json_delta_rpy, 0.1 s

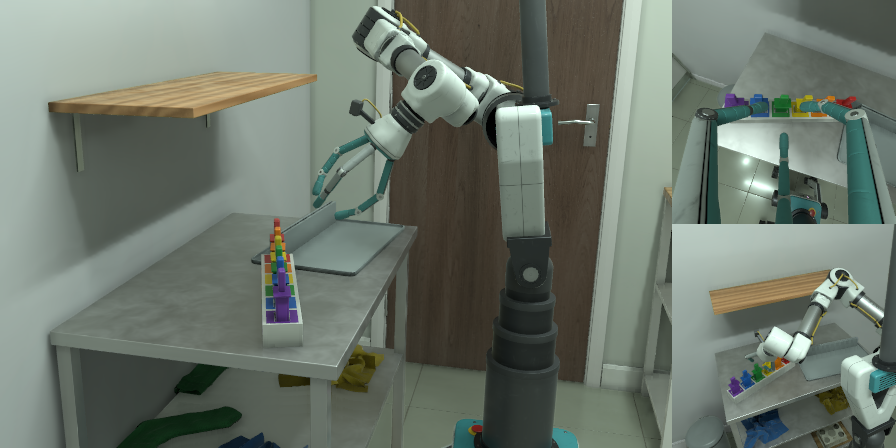R 395 303 226, 67 6 -74, -13 -97 -20, 56, tips 0 -34 199, 30 17 200, -30 17 200. Base. Camera 93 1641 567, 20 -94 -27, -98 -21 1

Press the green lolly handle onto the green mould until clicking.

{"done": true}
